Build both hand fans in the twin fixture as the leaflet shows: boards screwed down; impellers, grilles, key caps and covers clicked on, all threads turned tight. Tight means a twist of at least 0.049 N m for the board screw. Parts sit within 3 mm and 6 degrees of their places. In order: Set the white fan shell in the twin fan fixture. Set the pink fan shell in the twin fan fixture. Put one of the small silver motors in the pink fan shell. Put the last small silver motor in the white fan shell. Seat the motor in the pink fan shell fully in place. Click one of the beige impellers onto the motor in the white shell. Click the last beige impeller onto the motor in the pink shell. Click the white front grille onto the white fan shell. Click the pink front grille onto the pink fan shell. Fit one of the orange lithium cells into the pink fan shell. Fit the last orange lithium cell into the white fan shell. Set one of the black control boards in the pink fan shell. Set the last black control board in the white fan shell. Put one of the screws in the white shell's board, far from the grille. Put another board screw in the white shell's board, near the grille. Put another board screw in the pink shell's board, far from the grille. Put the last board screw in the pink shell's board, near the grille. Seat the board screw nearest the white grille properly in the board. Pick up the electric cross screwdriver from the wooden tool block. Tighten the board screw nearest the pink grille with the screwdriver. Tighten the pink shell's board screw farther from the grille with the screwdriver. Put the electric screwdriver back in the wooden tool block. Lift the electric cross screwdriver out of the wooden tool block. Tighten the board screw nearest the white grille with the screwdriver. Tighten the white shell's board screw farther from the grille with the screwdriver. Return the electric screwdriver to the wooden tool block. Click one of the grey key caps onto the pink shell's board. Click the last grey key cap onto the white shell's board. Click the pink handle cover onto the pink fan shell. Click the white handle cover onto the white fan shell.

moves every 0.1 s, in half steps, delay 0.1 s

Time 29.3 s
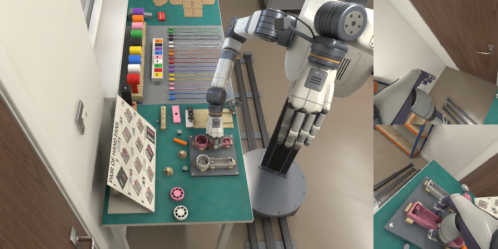C553 R543827468498600500502500400036t514520624i524571625m506572625r490543556l478542551e565741561 L562648361500600500542500591096t515512623i521394624m504394625r487393622l472396602e646636393

Ri500505500r500499504l501498505
Rt501499500r500498506l500499503
Rr500499505l500500502
Rl500500502
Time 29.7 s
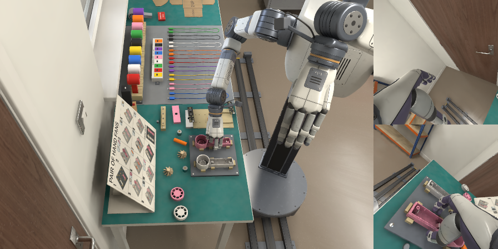C553 R543827468498600500502500400047t515516625i524577626m506577625r490541562l478539555e565741561 L562648361500600500542500591096t515512623i521394624m504394625r487393622l472396602e646636394

R500494500r500500502
R500482500r500500502
R500468500l500500502
R500454500
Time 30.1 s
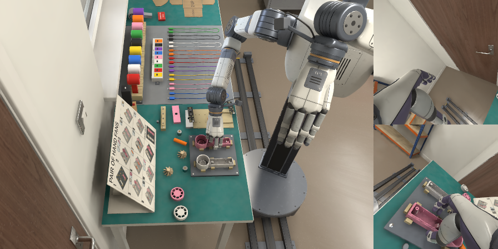C553 R543825468498600500502500400047t515516625i524577626m506577625r490541565l478539557e565741562 L562648361500600500542500591096t515512623i521394624m504394625r487393622l472396602e646636394

R502452501
R500462500l501500501
R500476500l501500501
hold
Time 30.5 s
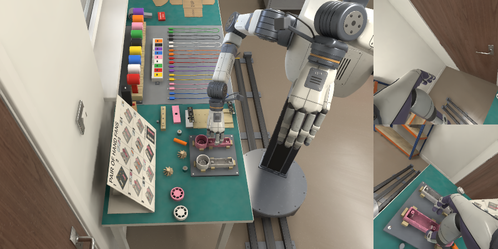C553 R544817468498600500502500400047t515516625i524577626m506577625r490541566l479539559e565738564 L562648361500600500542500591096t515512623i521394624m504394625r487393622l472396602e646636393

hold
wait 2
Rt500497501i499504501m500496498
Rt500489501i497513501m499480487
Rt500479500i495522500m499472472
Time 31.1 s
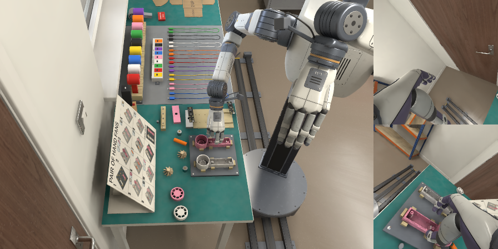C553 R544816468498600500502500400047t515515625i524578626m506577625r490541566l479539559e565737565 L562648361500600500542500591096t515512623i521394624m504394625r487393622l472396602e646636393

Rt500476498i494523498m500472458
Rt500482497i494515497m501486464
Rm501495478
Ri498502499
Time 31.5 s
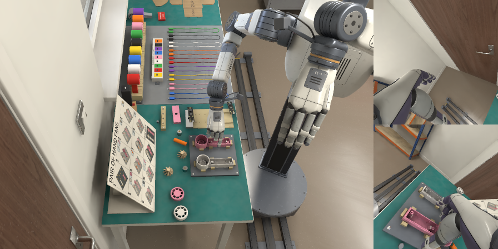C553 R543816468498600500502500400068t515491624i517604625m506544583r490541566l479539559e565737565 L562648361500600500542500591096t515512623i521394624m504394625r487393622l472396602e646636393

Rm500499497
hold
R493500502500504500500t500517501i500489501m500500499
R481500508500510500500i500488501
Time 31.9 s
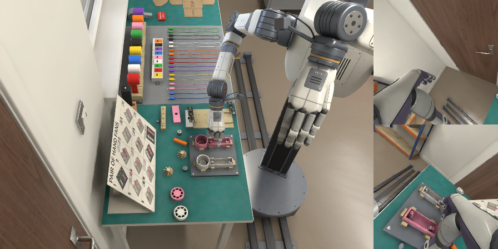C553 R543816468498600500502500400071t515488623i515604624m506543575r490541566l479539559e565737565 L562648361500600500542500591096t515512623i521394624m504394625r487393622l472396602e646636393

R470500512500514500500t500515501i500487501e513500500
R463500514500516500500t500513500i500489500e513500500
R459500516500518500500t500515500i500488500e510502500
R458500517500518500500t500514500i500490500e507502501
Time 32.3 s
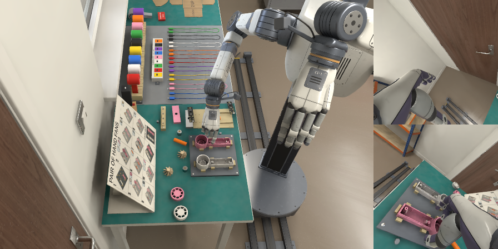C553 R537816471498600500492500400042t515509624i515587626m506543574r490541566l479539559e567737565 L562648362500600500542500591096t515512623i521394624m504394625r487393622l472396602e646636393

R459500516500518500500t500511500i500489500
R460500514500518500500t500509500i500488500
R459500516500520500500t500508500i500488500
R459500516500518500500t500509500i500487500
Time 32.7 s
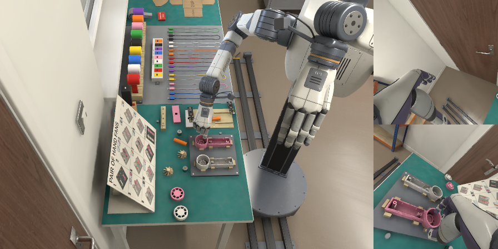C553 R529816474499600500480500402020t515523624i515573626m506543574r490541566l479539559e568738565 L562648361500600500542500591096t515512623i521394624m504394625r487393622l472396602e646636393

R459500516500518500500t500509500i500487500
R457500514500518500500t500509500i500493500
R459500516500520500500t500503500i501495500
R460500514500518500500t500504500
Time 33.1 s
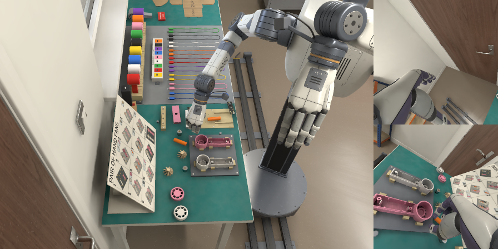C553 R521816477499600500467500406004t515533624i515560626m506543574r490541566l479539559e569739564 L562648361500600500542500591096t515512623i521394624m504394625r487393622l472396602e646636393

R462502515500518500500t500504499i501492498m500500499r500500499
R459500516500518500500t500502500i500499500m500501500r500499500
R459500516500518500500m500500501
R457500514500518500500m500500501
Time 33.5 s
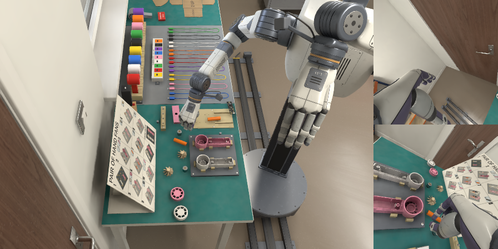C553 R513816480499600500455500411000t515536624i516556625m506544574r490540566l479539559e570740563 L562648361500600500542500591096t515512623i521394624m504394625r487393622l472396602e646636393

R459500516500518500500i500501500
R459500516500520500500
R462500515500518500500
R464500512500516500500
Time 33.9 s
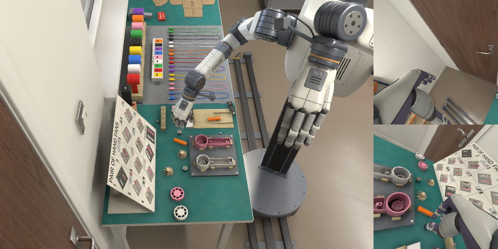C553 R504816483500600500444500417000t515535624i516558626m506544575r490540566l479539559e570743561 L562648361500600500542500591096t515512623i521394624m504394625r487393622l472396602e646636393

R474500510500512500500
hold
hold
hold
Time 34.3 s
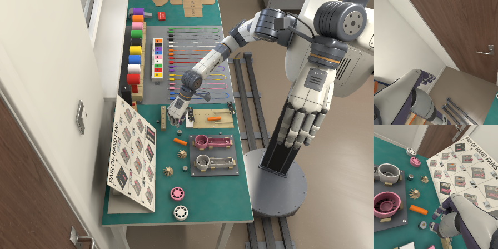C553 R500816484500600500439500421000t515535624i516558626m506544575r490540566l479539559e570744559 L561648361500600500542500591096t515512623i521394624m504394625r487393622l472396602e646636393

R502516501
R503534503
R503550503501500498500e503516484
R502550501e501518483
R500542500
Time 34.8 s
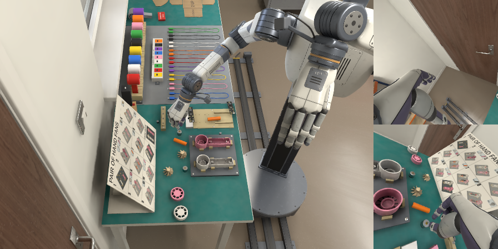C553 R501822485500600500439500421000t515535624i516558626m506544575r490540566l479539559e570746558 L562648361500600500542500591096t515512623i521394624m504394625r487393622l472396602e646636393

R502530501
R500516500
R500506500
hold
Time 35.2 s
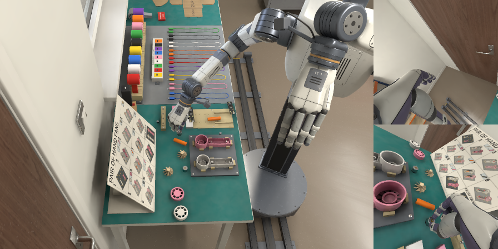C553 R501828485500600500439500421000t515535624i516558626m506544575r490540566l479539559e570748556 L562648361500600500542500591096t515512623i521394624m504394625r487393622l472396602e646636393

hold
Ri499501500
R500500500
R498496499
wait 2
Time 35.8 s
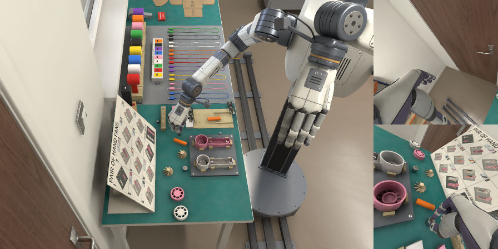C553 R501828485500600500439500421000t515535624i516558626m506544575r490540566l479539559e570748556 L562648361500600500542500591096t515512623i521394624m504394625r487393622l472396602e646636393

hold
Rt500505500i501495500
hold
Rt500505500i501494500
Rr500501500
